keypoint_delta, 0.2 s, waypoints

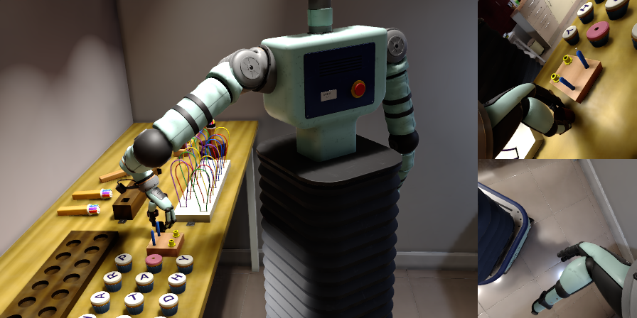R 473 1034 1627, 10 70 -71, -6 72 70, 81, tips 13 -10 103, 18 89 104, 3 90 105. L -276 737 1349, -18 98 7, -92 -20 34, 21, tips 13 -21 105, 20 -55 105, 5 -55 105. Base. Camera 1588, -2 37 93, 100 6 0

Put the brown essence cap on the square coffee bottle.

R500500500499500500499500500t500500500i500500500m500500500 L499497500515504495485498506t501487496i499504498m500504498 B500500500
